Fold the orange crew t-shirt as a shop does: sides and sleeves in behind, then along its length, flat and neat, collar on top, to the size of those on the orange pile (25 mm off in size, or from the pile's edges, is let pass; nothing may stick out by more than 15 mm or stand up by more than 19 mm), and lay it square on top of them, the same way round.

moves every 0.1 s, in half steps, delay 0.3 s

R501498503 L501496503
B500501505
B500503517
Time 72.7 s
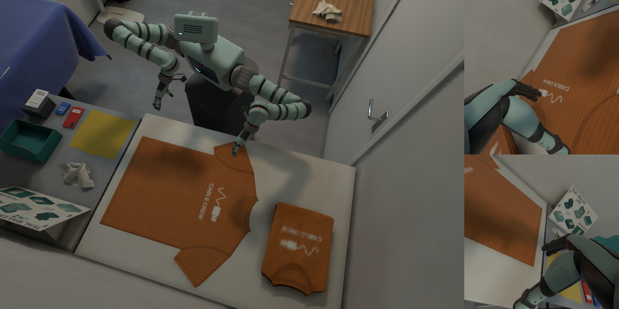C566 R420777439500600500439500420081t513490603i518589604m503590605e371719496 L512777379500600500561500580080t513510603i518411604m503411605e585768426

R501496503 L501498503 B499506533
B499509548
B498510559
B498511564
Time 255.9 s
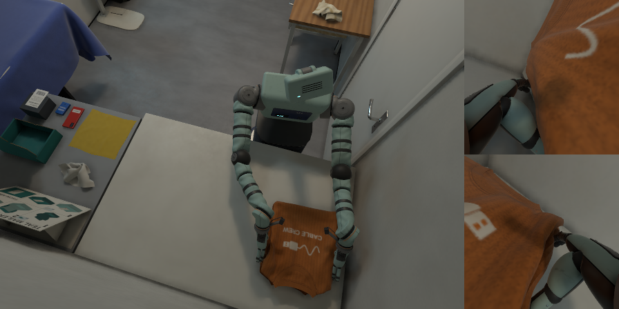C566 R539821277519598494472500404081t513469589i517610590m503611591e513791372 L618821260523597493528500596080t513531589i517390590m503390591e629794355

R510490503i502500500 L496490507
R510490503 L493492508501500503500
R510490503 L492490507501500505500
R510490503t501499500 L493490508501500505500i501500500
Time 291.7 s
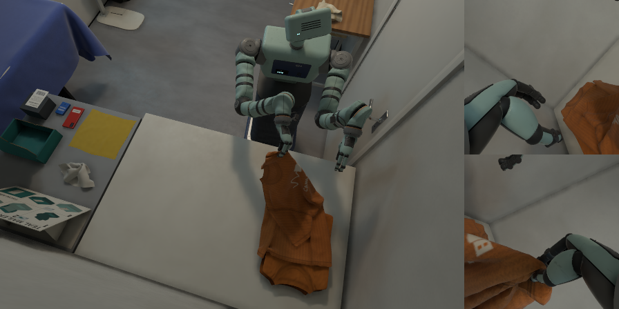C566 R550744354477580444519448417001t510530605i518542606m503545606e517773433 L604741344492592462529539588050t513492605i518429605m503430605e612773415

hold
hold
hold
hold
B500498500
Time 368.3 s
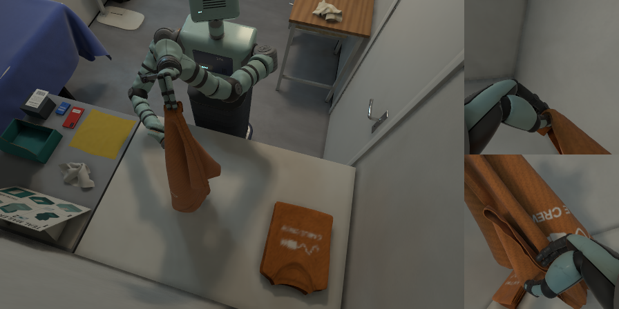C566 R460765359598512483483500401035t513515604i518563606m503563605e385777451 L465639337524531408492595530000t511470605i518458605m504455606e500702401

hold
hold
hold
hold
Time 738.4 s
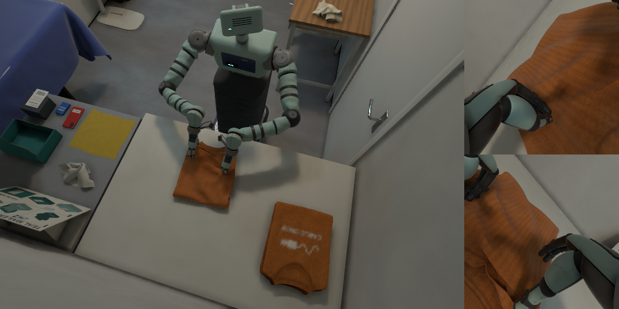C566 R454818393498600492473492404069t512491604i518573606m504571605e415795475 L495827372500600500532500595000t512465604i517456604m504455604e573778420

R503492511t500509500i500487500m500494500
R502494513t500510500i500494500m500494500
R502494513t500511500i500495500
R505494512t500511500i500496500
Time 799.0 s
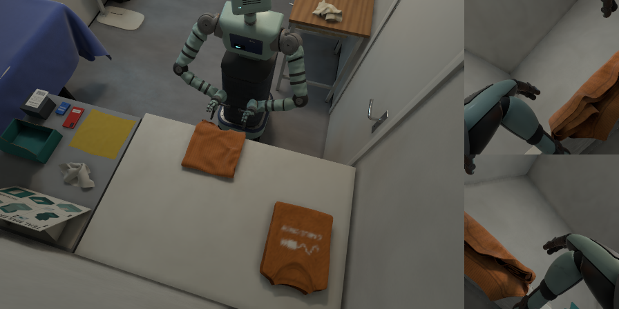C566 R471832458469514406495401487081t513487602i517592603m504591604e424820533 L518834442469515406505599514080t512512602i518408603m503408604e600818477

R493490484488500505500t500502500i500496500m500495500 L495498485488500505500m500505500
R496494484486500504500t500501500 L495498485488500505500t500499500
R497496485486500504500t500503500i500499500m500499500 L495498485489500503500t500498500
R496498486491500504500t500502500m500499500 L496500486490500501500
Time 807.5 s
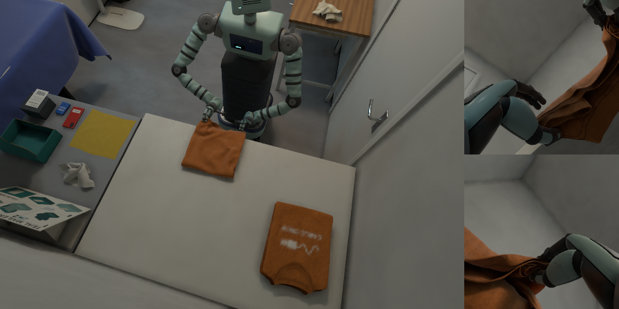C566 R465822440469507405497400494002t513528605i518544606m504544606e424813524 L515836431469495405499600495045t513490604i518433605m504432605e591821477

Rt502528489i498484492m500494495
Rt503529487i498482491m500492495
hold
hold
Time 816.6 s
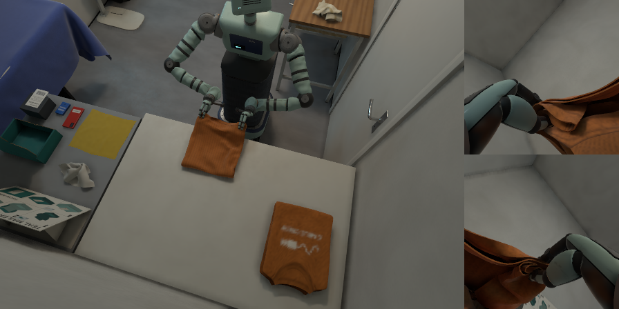C566 R463809439470525408493403476000t513530605i517543606m502542605e416802523 L514809422470525408508597524001t513471605i519457606m503458607e601800463

L498488499t500506500i499496500m500494500
L500490500t500501500m500499500
L501492503
L501494503t500498500
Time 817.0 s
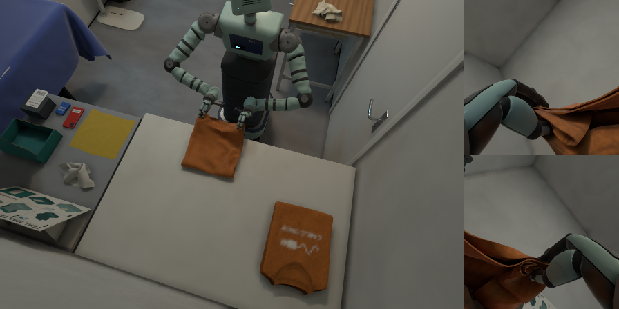C566 R463809439470525408493403477000t513530605i517543606m502542605e416802523 L512807421470527409508596526025t513480605i518442605m504442605e600799463

hold
hold
hold
L505508512496500500500t500501500i500499500m500498500e497502501
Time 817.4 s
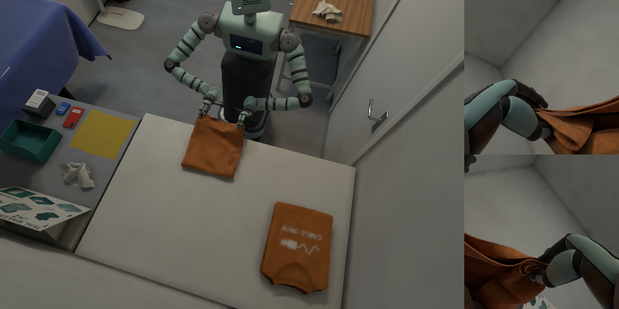C566 R463809439470525408493403477000t513530605i517543606m502542605e416802523 L512806421470527409508596526028t513481605i517441606m504441605e600799462

L509520521493500500500t500507500i500493500m500493500
L509526524492500502500t500509500i500491500m500491500
L509528524491500504500
L506532522489500503500
L505534519486500504500
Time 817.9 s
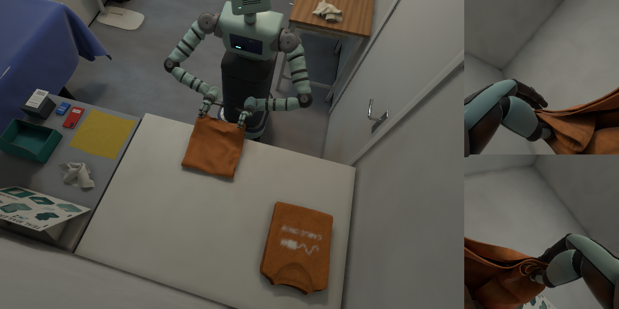C566 R463809439470525408493403477000t513530605i517543606m502542605e416802523 L513809423470524408508597522034t513484605i517437606m504437605e600800463

L505534515486500504500
L505534512489500503500e487524511
L503536511491500504500e484522512
L502536508492500502500
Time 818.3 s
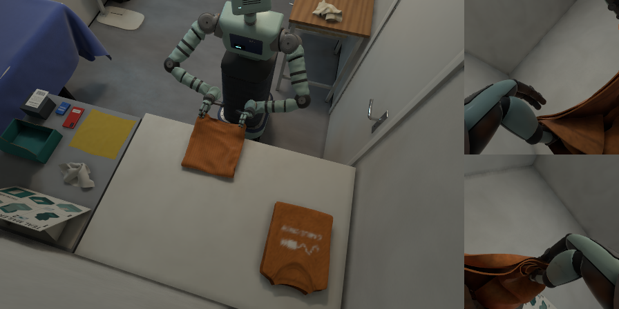C566 R463809439470525408493403476000t513530605i517543606m502542605e416802523 L514816427469516406505599515044t513489605i517432606m504432605e599807467

L502534508492500502500
L503534506494500503500
L501532505495500501500
L500528504
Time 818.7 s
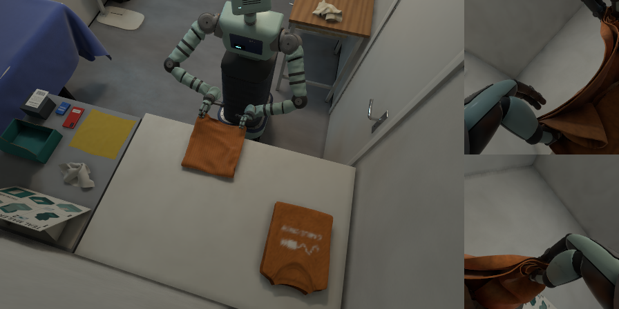C566 R463809439470525408493403476000t513530605i517543606m502542605e416802523 L515825429469507405503600506044t513489605i517432606m504432605e597812470

L502526504497500501500
L503524506
L502520508
L503516511
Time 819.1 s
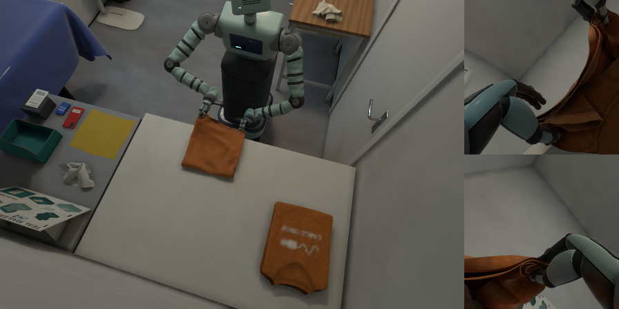C566 R463809439470525408493403476000t513530605i517543606m502542605e416802523 L515832430469502405501600502044t513489605i517432606m504432605e594817474

L505510515e498506503
L507504520e501502503
L509496524
L509492524
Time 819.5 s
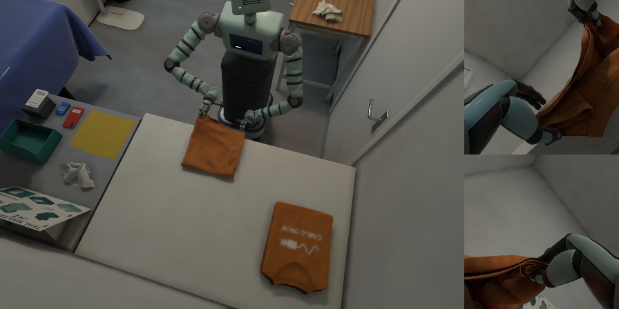C566 R463809439470525408493403476000t513530605i517543606m502542605e416802523 L516837432469502405501600502044t513489605i517432606m504432605e593821477

L504494516
hold
hold
hold
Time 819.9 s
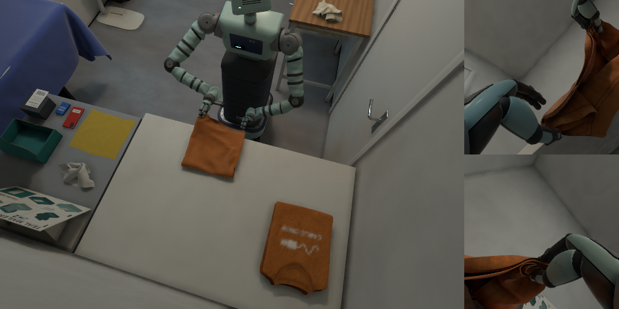C566 R463809439470525408493403477000t513530605i517543606m502542605e416802523 L517837436469502405501600502044t513489605i517432606m504432605e595821478

L491494499496498502500
L484494496491498504500
L485494489489500503500
L491494488492502502500
L497496489494500503500
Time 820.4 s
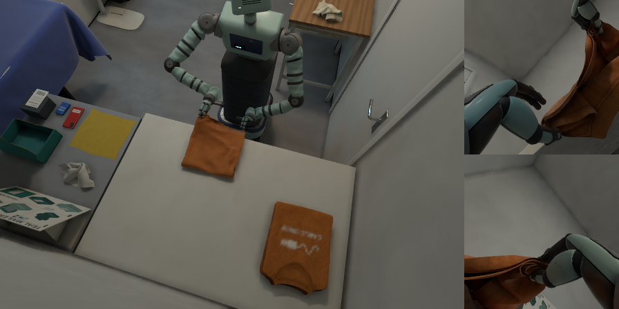C566 R463809439470525408493403476000t513530605i517543606m502542605e416802523 L517837436469501405501600501044t513489605i517432606m504432605e594822478

L499496490
L498494492497500501500
L499492495
hold
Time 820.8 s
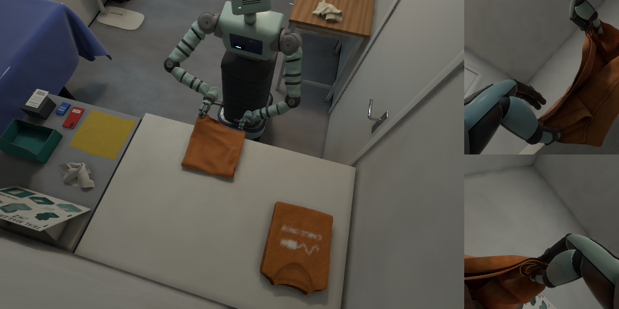C566 R463809439470525408493403476000t513530605i517543606m502542605e416802523 L514836433469493405498600494044t513489605i517432606m504432605e590823478

L500494500
hold
hold
hold
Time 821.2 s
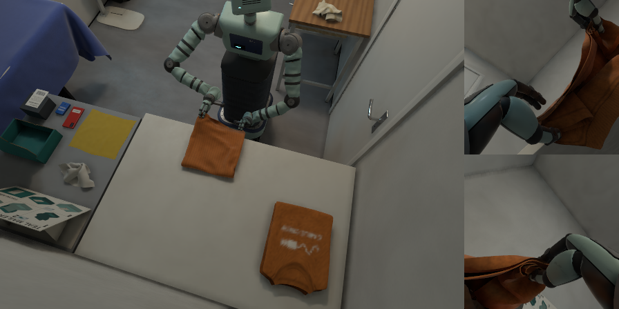C566 R463809439470525408493403476000t513530605i517543606m502542605e416802523 L514835432469492405497600492044t513489605i517432606m504432605e589822478

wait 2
L504496498497500501500
L504494493
L501494491497502501500
L497494489
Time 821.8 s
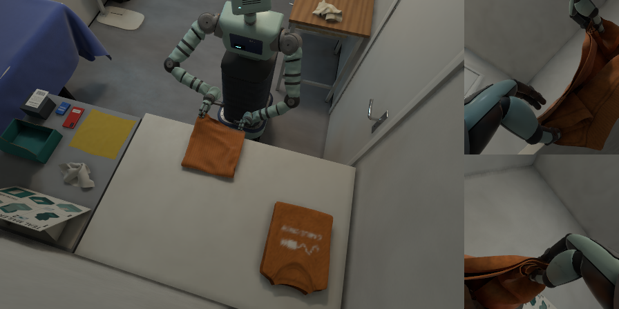C566 R463809439470525408493403477000t513530605i517543606m502542605e416802523 L514835432469492405497600492044t513489605i517432606m504432605e589822478

L496492491
L499488495
L501486498
L502482501
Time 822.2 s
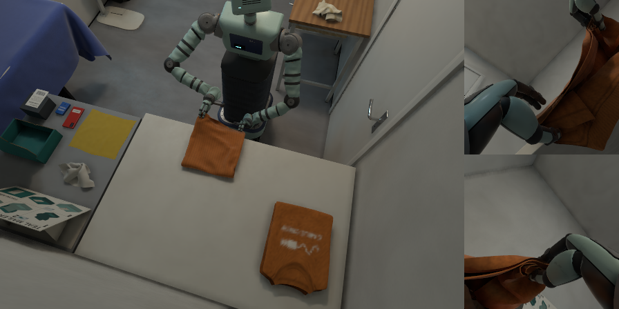C566 R463809439470525408493403476000t513530605i517543606m502542605e416802523 L513834429468490406497600491044t513489605i517432606m504432605e589822477

L502480504503500499500
L503478506505500499500e510486487
L502476508506500497500e512484484
L502474508509500496500e515484486
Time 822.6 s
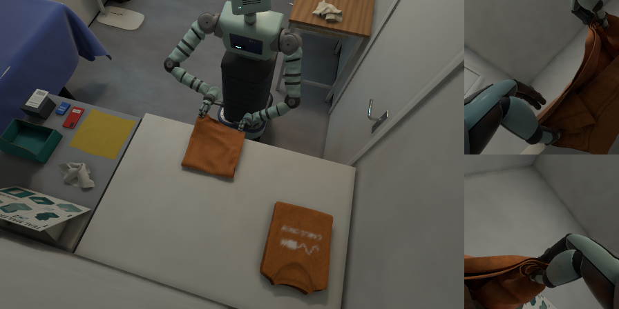C566 R463809439470525408493403477000t513530605i517543606m502542605e416802523 L513832429468491406497600491045t513490605i517432606m504432605e589820476

L502474508511500497500e516484488
L502472508508500498500e513484489
L503472506508500498500e510484490
L502472504508500498500
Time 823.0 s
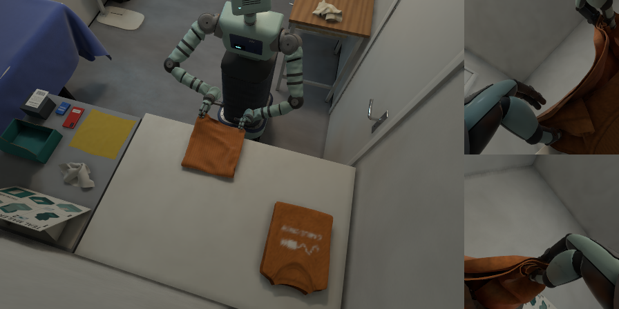C566 R463809439470525408493403476000t513530605i517543606m502542605e416802523 L514827430468498405500600498045t513490605i517432606m504432605e593817473

L501472503506500497500
L499474502505500499500
L499482502
hold
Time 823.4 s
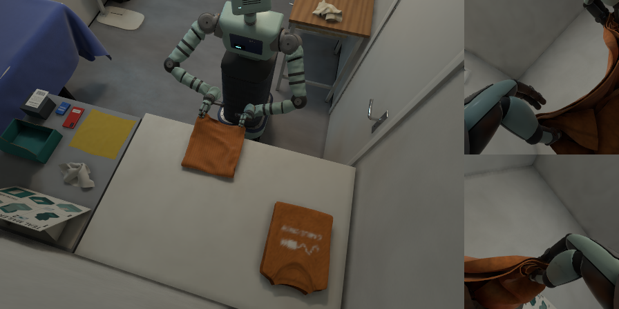C566 R463809439470525408493403477000t513530605i517543606m502542605e416802523 L514822431468505405502600505045t513490605i517432606m504432605e596813471

hold
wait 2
L500490500497500501500
L501482498495498501500
L502480497493498500500
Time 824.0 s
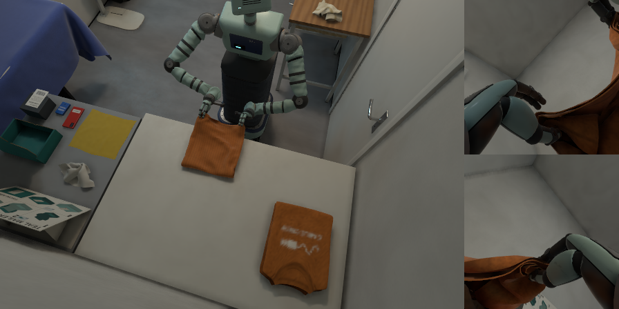C566 R463809439470525408493403476000t513530605i517543606m502542605e416802523 L514819431468507405502600507045t513490605i517432606m504432605e597811470

L499480497493500500500
L499480497492500502500
L499480497492500502500
L498480496494500503500
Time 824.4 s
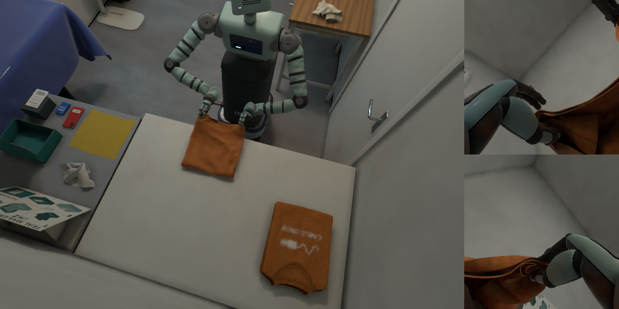C566 R463809439470525408493403477000t513530605i517543606m502542605e416802523 L514816430469503405501600503045t513490605i517432606m504432605e597811469

L498480496495500501500
L498480496497500501500
L500482496
Le495490493
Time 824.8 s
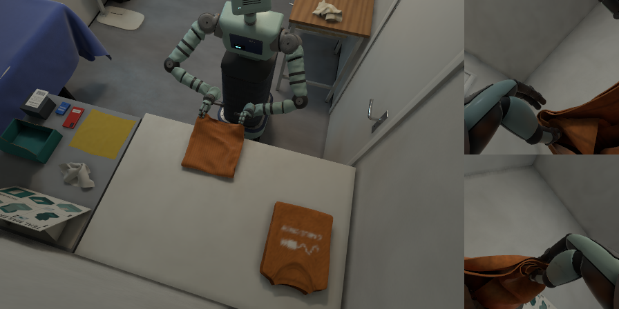C566 R463809439470525408493403477000t513530605i517543606m502542605e416802523 L514812429469498405499600498045t513490605i517432606m504432605e597810468

hold
L499496502
hold
hold
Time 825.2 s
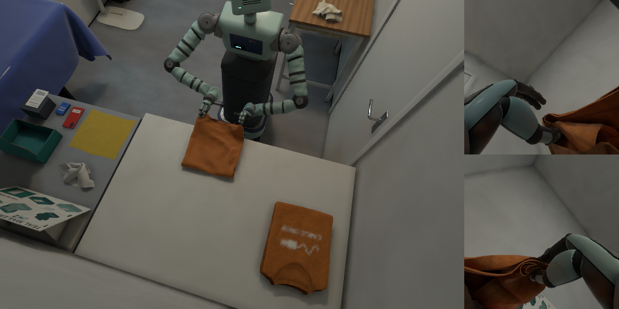C566 R463809439470525408493403477000t513530605i517543606m502542605e416802523 L513810428469497405499600497045t513490605i517432606m504432605e596808467

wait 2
L501500503
L503510506502502501500
L506522513504502500500
L507530516505500499500
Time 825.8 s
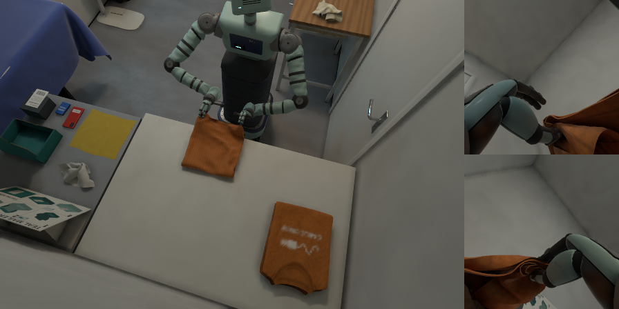C566 R463809439470525408493403477000t513530605i517543606m502542605e416802523 L513810428469497405499600497045t513490605i517432606m504432605e596808467

L506532513506500497500
L505530507506500497500
L504532505506500497500
L502532501505500499500
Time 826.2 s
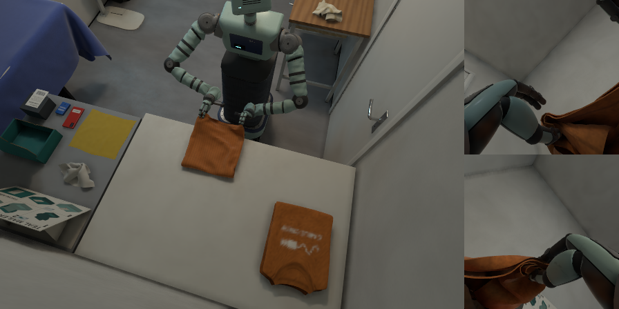C566 R463809439470525408493403476000t513530605i517543606m502542605e416802523 L514815430469500405500600500045t513490605i517432606m504432605e597810469

L500532500e490512506
L500530500
L500528500
L500526500
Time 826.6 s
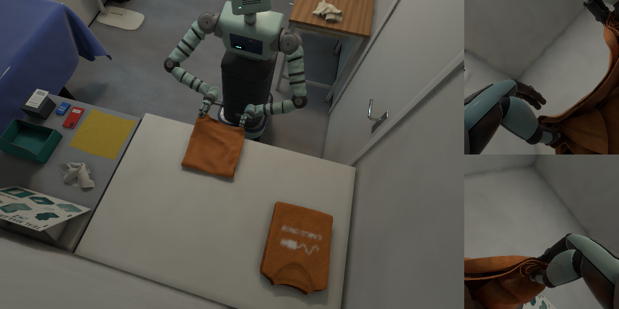C566 R463809439470525408493403476000t513530605i517543606m502542605e416802523 L515823431468505405501600504045t513490605i517432606m504432605e597813471

L501526503
L501524505
L502520508
L506516513503500499500
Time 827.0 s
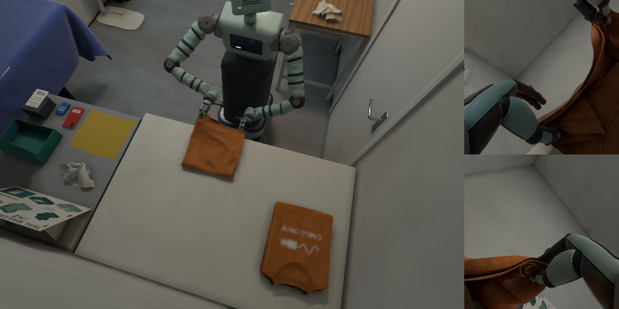C566 R463809439470525408493403476000t513530605i517543606m502542605e416802523 L515831430469505405501600505045t513490605i517432606m504432605e595817473

L514510520505500499500
L525500521508500498500
L536490518509500496500e537482496
L544480511512500495500e547472490
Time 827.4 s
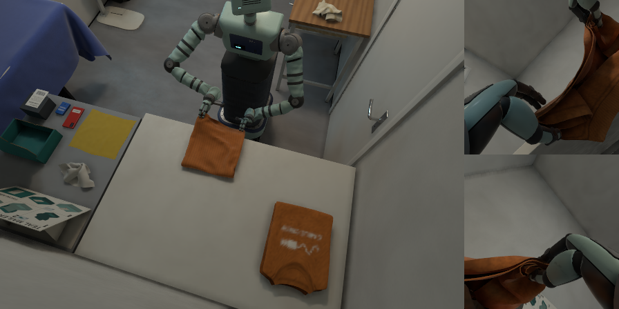C566 R463809439470525408493403476000t513530605i517543606m502542605e416802523 L516836432469506405502600506045t513490605i517432606m504432605e594819476

L546472504511500497500e553466491
L546468496511500497500
L541468493511500497500
L525480496
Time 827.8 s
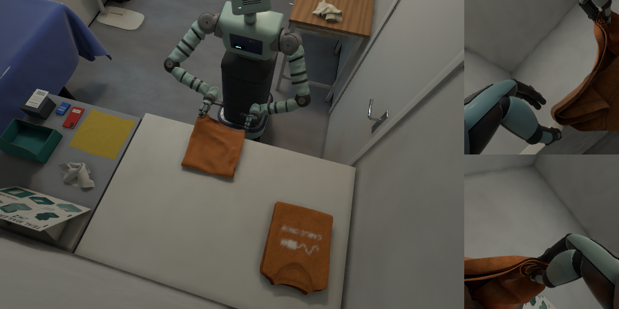C566 R463809439470525408493403477000t513530605i517543606m502542605e416802523 L524834435469515406505599515045t513490605i517432606m504432605e603816475

hold
hold
hold
L490510501489498503500
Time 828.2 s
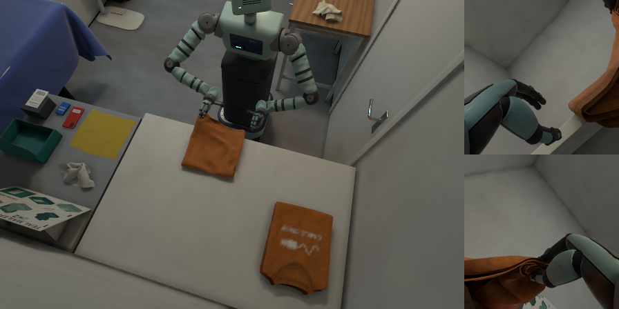C566 R463809439470525408493403477000t513530605i517543606m502542605e416802523 L531829434469522408507598521045t513490605i517432606m504432605e613809474

L480524502479498504500
L474528501475500507500
L471526502477500508500
L473522503480500507500
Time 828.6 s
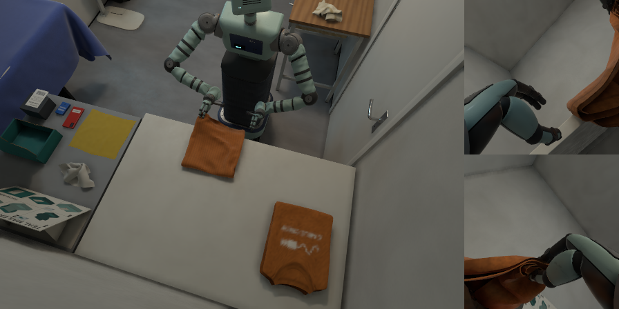C566 R463809439470525408493403477000t513530605i517543606m502542605e416802523 L530830434469518407505598517045t513490605i517432606m504432605e611811475

L477516500481500505500
L486508501489500503500
hold
L502498501500500500500
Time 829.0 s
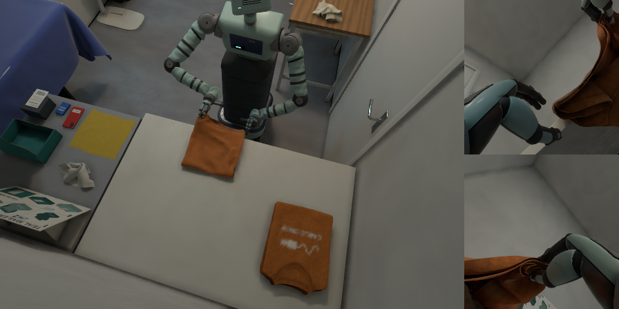C566 R463809439470525408493403476000t513530605i517543606m502542605e416802523 L524837434469498405499600498045t513490605i517432606m504432605e601820479

hold
hold
L501496503
L496494502e493496492
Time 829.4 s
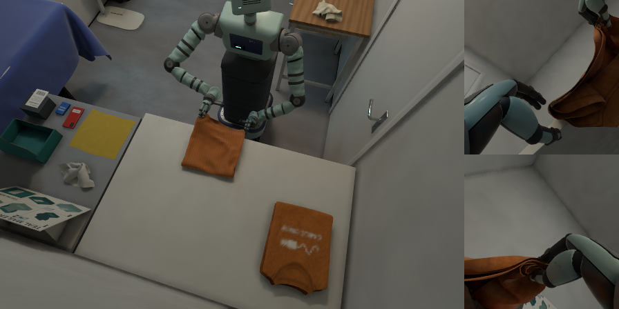C566 R463809439470525408493403477000t513530605i517543606m502542605e416802523 L522838434469494405499600494045t513490605i517432606m504432605e597822480

L487492502
L478488501
L478488499
L479488497499502502500
L484490496
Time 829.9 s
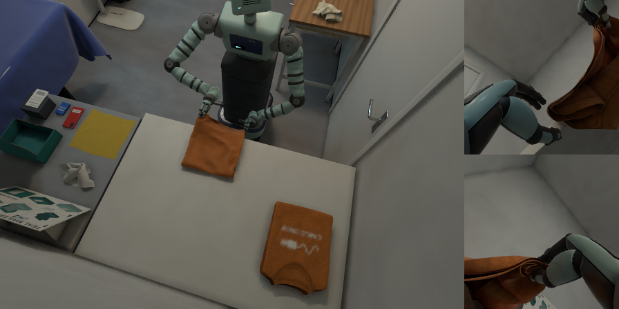C566 R463809439470525408493403476000t513530605i517543606m502542605e416802523 L521837434469494405499600494045t513490605i517432606m504432605e596822479

L491492492500500500500
L493490492
L497488494
L499484497
